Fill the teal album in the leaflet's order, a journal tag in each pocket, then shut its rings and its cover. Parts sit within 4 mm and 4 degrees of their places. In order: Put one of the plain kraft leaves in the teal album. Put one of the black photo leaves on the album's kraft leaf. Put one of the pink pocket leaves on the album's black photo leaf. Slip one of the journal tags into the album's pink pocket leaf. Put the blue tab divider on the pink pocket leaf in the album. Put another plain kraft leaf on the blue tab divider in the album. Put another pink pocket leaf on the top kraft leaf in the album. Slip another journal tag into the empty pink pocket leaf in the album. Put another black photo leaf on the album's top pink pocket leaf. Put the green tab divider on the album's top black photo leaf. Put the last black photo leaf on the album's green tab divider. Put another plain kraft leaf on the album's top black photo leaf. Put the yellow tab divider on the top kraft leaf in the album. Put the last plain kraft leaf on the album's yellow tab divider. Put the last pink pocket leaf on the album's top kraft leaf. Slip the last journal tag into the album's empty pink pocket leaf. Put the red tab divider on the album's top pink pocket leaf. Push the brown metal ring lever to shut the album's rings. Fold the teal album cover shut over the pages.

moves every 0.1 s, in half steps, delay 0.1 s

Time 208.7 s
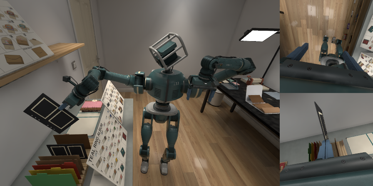C529 R406596378420559494494502600000e435578453 L590599404499600500401499511110e659557432

R500496500
hold
hold
hold
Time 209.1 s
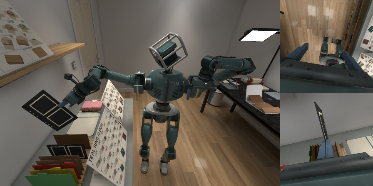C529 R406594378418558495495501600000e435578453 L590599404499600499401499511110e659557432

hold
R502502499
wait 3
B497499497
B489496486
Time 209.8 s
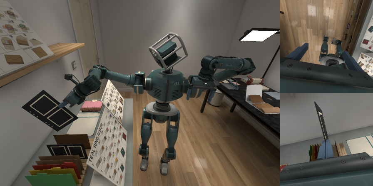C529 R406595379418558495495501600000e435578454 L589599404499600500401499511110e659557432

B475492469
B462489452
B452487440
B448486435
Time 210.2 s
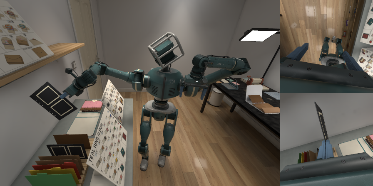C529 R391595414419558506508501600000e430578485 L576599416499600500403499524110e648557435

B451486438
B458487447
B469491461
B483495478
